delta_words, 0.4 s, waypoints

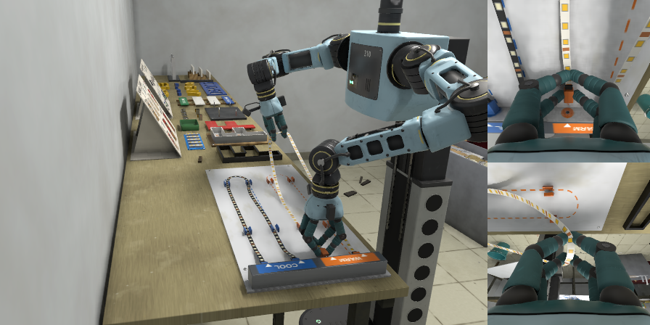R 119 394 1382, 30 95 6, -20 0 98, 0, tips 18 -3 130, 19 6 131, -19 2 130, -19 -7 130. L 184 521 890, 0 100 0, 98 0 20, 0, tips 19 6 127, 19 -3 126, -19 -12 130, -19 13 130. Base. Camera 542, 0 33 94, 100 -1 0

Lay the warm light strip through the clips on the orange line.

R right 0t500528480i500458464m500462466r500540467 L right 1 near 12 ccw 1t500479487i500529476m500540470r500459469 B500500500
